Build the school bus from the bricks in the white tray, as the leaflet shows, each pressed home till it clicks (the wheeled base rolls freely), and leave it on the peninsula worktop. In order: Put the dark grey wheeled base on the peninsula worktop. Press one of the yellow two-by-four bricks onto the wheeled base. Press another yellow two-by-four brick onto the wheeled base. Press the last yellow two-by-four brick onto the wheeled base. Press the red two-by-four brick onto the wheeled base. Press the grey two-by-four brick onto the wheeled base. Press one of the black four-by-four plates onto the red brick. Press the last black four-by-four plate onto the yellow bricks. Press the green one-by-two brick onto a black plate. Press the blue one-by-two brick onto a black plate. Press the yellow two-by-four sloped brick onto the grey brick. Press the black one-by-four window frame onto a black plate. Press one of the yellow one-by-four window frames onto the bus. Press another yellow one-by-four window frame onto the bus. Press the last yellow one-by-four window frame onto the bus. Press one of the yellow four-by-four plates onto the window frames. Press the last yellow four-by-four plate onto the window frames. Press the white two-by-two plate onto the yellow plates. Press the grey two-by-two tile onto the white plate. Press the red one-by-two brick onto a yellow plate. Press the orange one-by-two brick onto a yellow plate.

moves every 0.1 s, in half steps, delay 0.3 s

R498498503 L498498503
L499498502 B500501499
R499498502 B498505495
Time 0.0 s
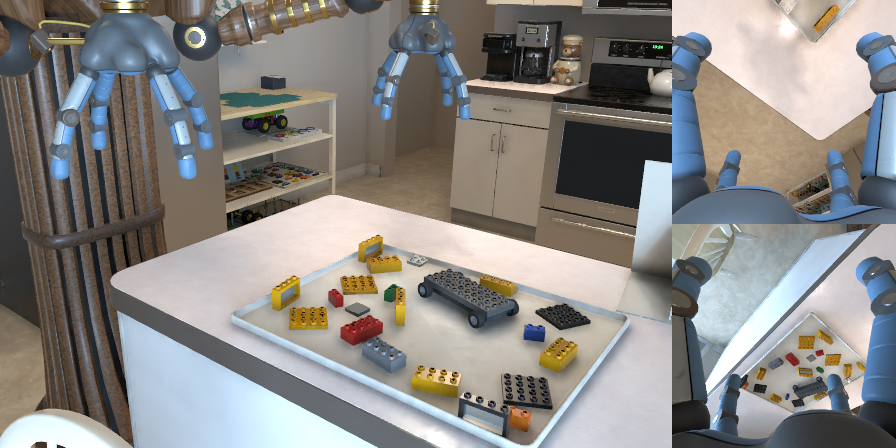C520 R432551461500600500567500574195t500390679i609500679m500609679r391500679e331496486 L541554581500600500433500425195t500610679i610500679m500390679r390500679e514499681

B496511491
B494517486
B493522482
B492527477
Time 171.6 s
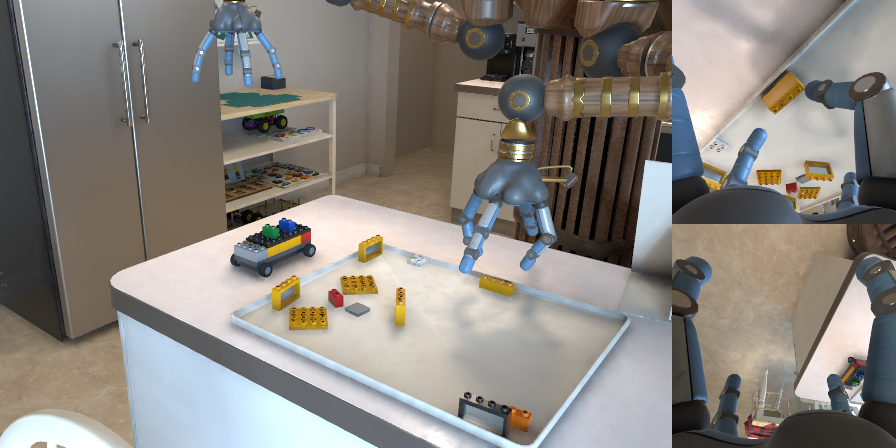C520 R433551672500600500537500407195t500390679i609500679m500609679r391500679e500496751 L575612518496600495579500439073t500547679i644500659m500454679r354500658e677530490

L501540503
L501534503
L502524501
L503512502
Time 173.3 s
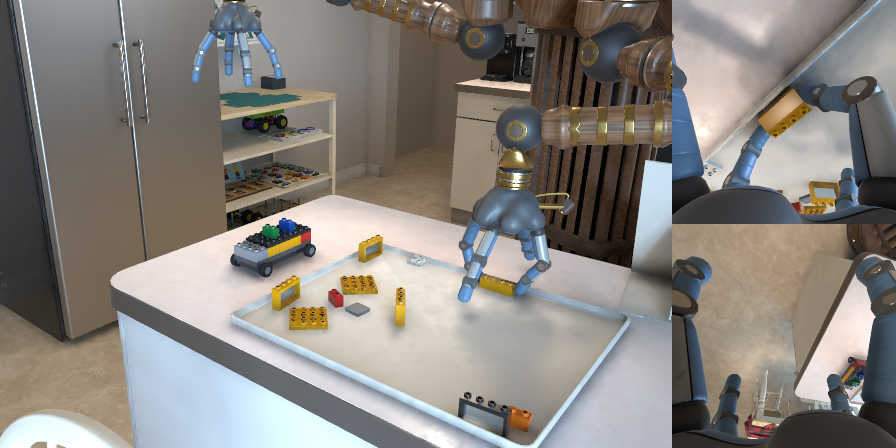C520 R433551672500600500537500407195t500390679i609500679m500609679r391500679e500496751 L575624518496600496578500438060t500540679i640500663m500460679r361500663e676539490

L501496503i498500501
L502480501
L502458501i499500500
L502430501i497500502e495456497
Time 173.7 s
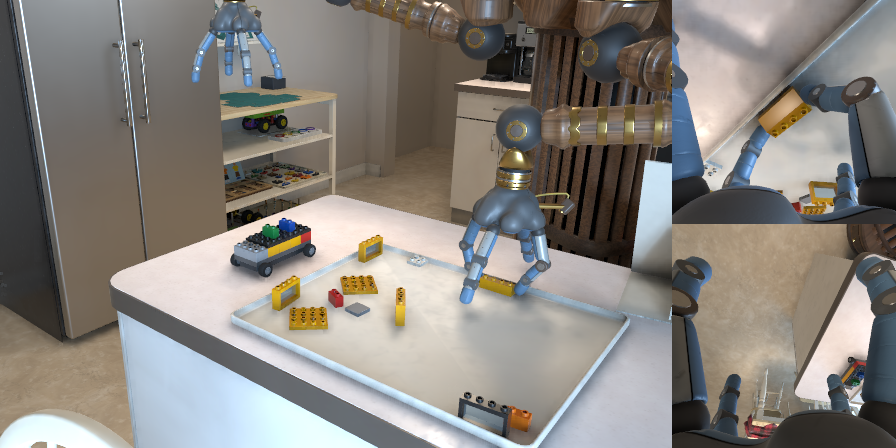C520 R433551672500600500537500407195t500390679i609500679m500609679r391500679e500496751 L575624518496600496578500438060t500540679i636500666m500460679r367500668e676539490

L498410503500498500500e492442495
Re497504493 L488408504500490500500e478444493
L477424506500482500500
L464454508500472500500
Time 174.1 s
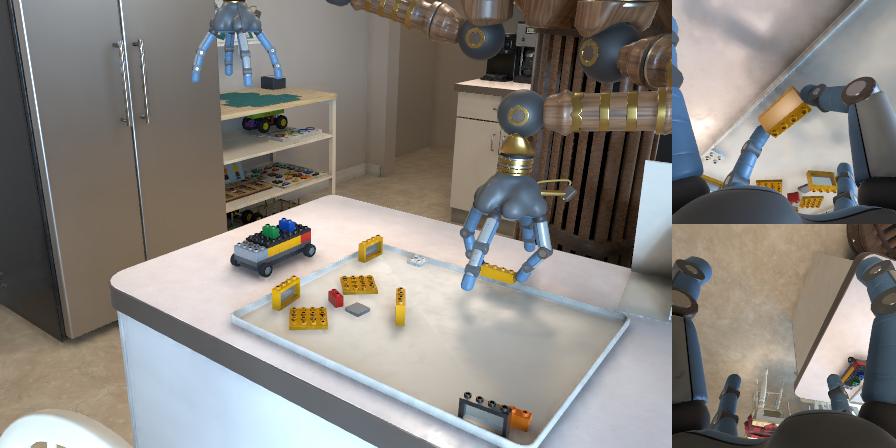C520 R433551672500600500537500407195t500390679i609500679m500609679r391500679e500496751 L575618518496600496579500438060t500540679i634500667m500460679r368500668e677533490

L456484509501466498500
L450498511501464498500
L451500509500462500500
L453500510499464502500e437498490
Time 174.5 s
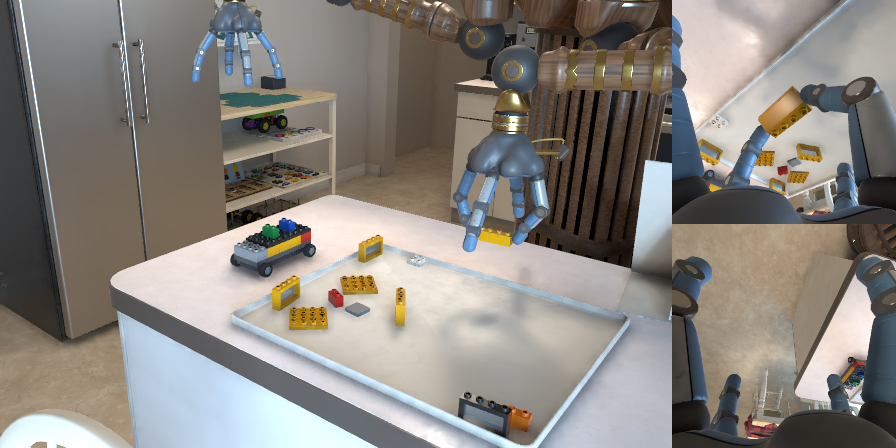C520 R433551672500600500537500407195t500390679i609500679m500609679r391500679e500496751 L570599519497600494586500449060t500540679i632500668m500460679r368500668e671524488

L455498511499464502500
L455498511499464502500
L453500510500464500500
L453500510500464500500
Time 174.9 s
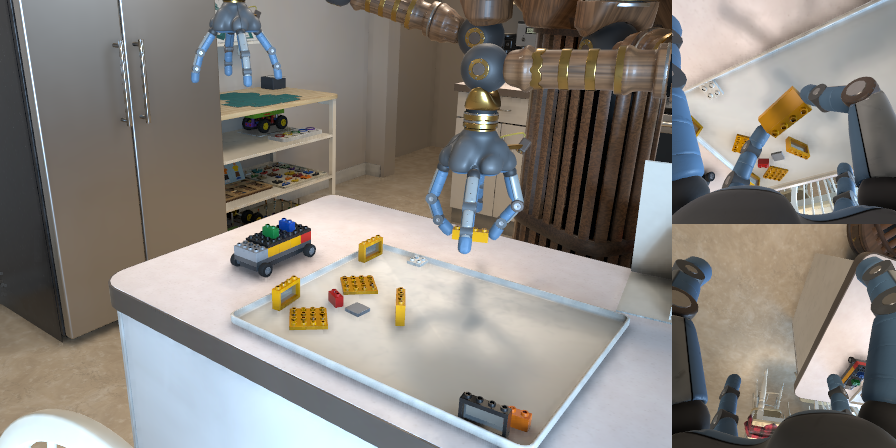C520 R433551672500600500537500407195t500390679i609500679m500609679r391500679e500495751 L559600521499600494597500475060t500540679i632500668m500460679r368500668e657524486

L453500510499464502500e437498502
L453498510499464502500
L453496510500464500500
L454496508501464503500
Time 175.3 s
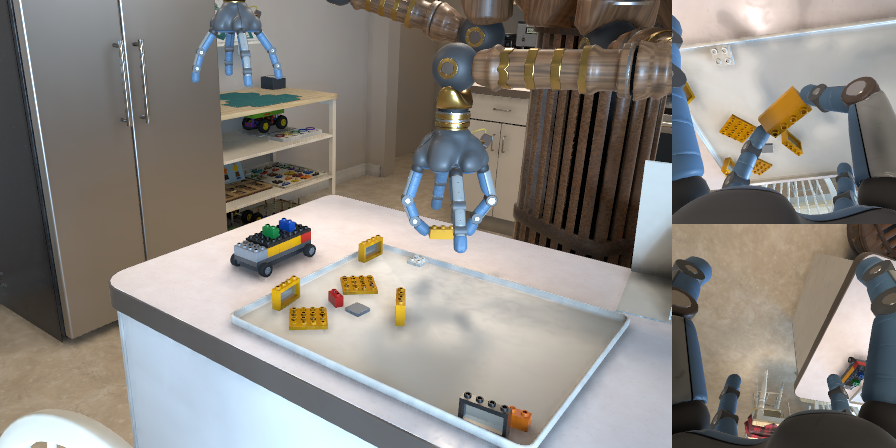C520 R433551672500600500537500407195t500390679i609500679m500609679r391500679e500495751 L548600523501600494600499504060t500540679i632500668m500460679r368500668e643524485

L454500508501464503500
L454500508499464502500
L453500510500464500500e439502510
L453500510500466500500e443498511
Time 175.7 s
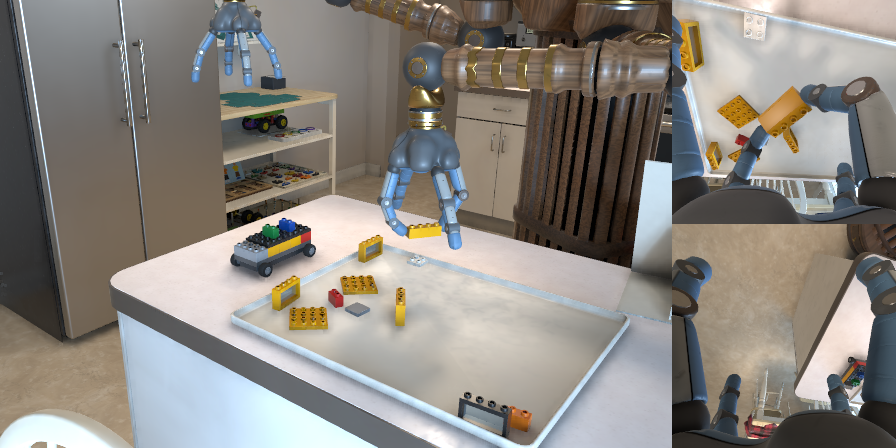C520 R433551672500600500537500407195t500390679i609500679m500609679r391500679e500496751 L539599524503600494596499529060t500540679i632500668m500460679r368500668e631524486

L453500510499466502500
L456500509499464502500
L456496509499464502500
L456498509500464500500
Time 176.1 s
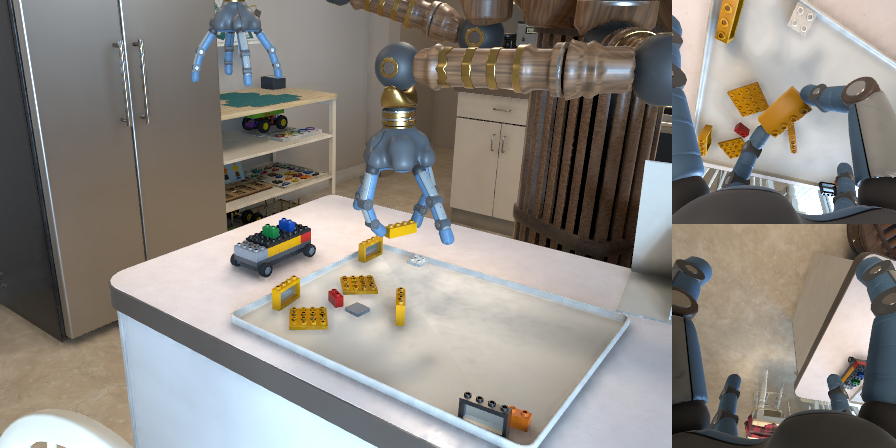C520 R433550672500600500537500407195t500390679i609500679m500609679r391500679e500495751 L526600526504600495582499557060t500540679i632500668m500460679r368500668e619524487

L453500510502464501500e449504517
L453500510501464503500e450502518
L454498508499464502500e449504519
L454498508499464502500e448506521
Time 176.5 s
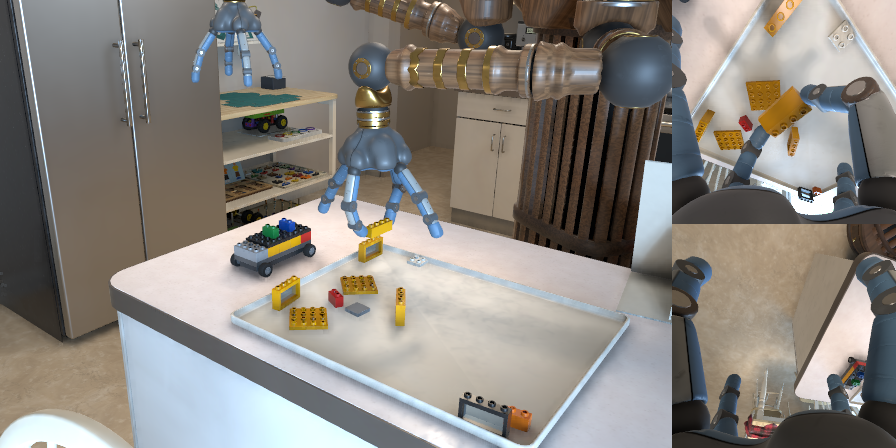C520 R433551672500600500537500407195t500390679i609500679m500609679r391500679e500496751 L516600528506600496563499578060t500540679i632500668m500460679r368500668e609526490

L454498508499464502500e450502522
L456500509499464502500
L456498509499464502500
L454498508499464502500
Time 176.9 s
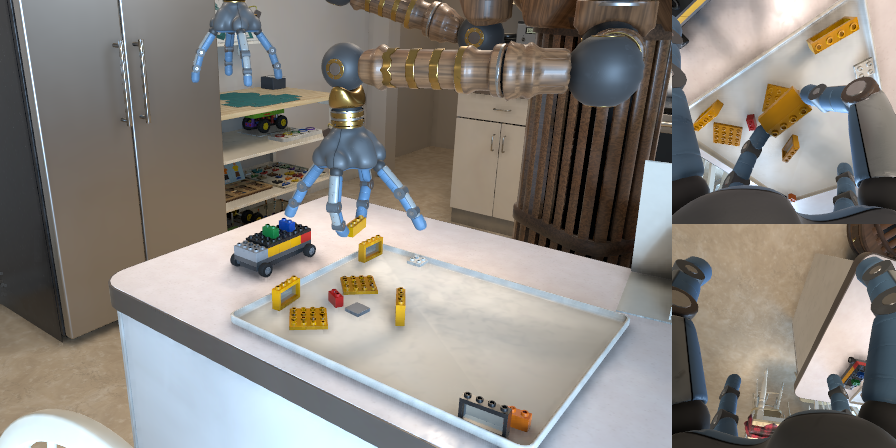C520 R433551672500600500537500407195t500390679i609500679m500609679r391500679e500495751 L505600530506600498538499592060t500540679i632500668m500460679r368500668e599526494

L454500508502464501500
L454500508502464501500e454502527
L454498508499464502500
L454498508499464502500
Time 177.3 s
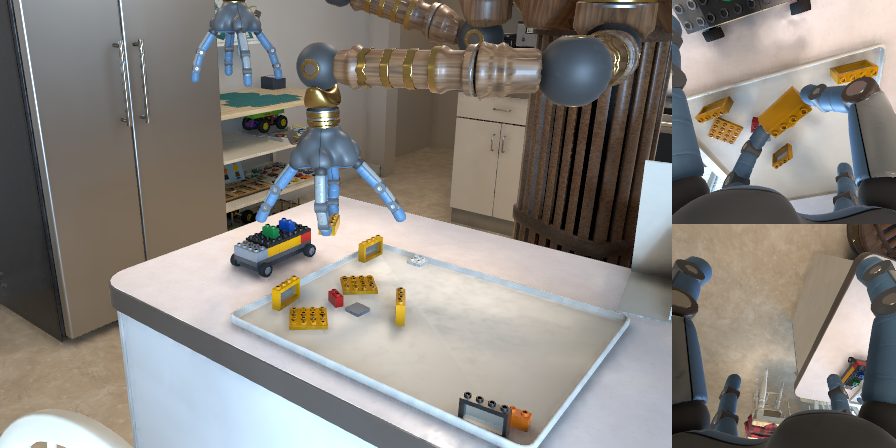C520 R433551672500600500537500407195t500390679i609500679m500609679r391500679e501496751 L496600532507600499514500599060t500540679i632500668m500460679r368500668e589527499

L456500509499464502500
L456498509499464502500
L454498508499464502500
L455500507499464502500e455502535
